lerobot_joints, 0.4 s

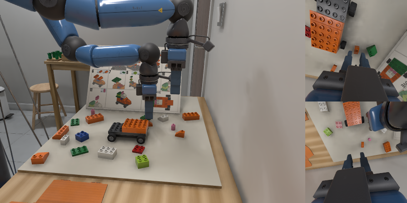R joints -22 59 34 0 -94 -164, 685 24 196, 0 0 -100, -9 100 0, 26. L joints -11 26 71 0 -97 -154, 583 114 60, 0 0 -100, -25 97 0, 26. Torso joints 705. Base. Camera 743 -614 396, -18 92 -36, 98 20 1
{"right_j1.pos": -21.6, "right_j2.pos": 59.5, "right_j3.pos": 34.0, "right_j4.pos": 0.0, "right_j5.pos": -93.5, "right_j6.pos": -163.7, "right_grip.pos": 28, "left_j1.pos": -11.5, "left_j2.pos": 26.1, "left_j3.pos": 71.2, "left_j4.pos": -0.1, "left_j5.pos": -97.2, "left_j6.pos": -153.9, "left_grip.pos": 28, "t1.pos": 704.9, "forward.pos": 0.0, "left.pos": 0.0, "turn_left.pos": 0.0}

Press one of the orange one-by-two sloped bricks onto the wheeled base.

{"right_j1.pos": -21.6, "right_j2.pos": 59.4, "right_j3.pos": 34.1, "right_j4.pos": 0.0, "right_j5.pos": -93.5, "right_j6.pos": -163.7, "right_grip.pos": 28, "left_j1.pos": -11.5, "left_j2.pos": 26.1, "left_j3.pos": 66.2, "left_j4.pos": -0.1, "left_j5.pos": -92.3, "left_j6.pos": -152.7, "left_grip.pos": 28, "t1.pos": 704.9, "forward.pos": 0.0, "left.pos": 0.0, "turn_left.pos": 0.0}
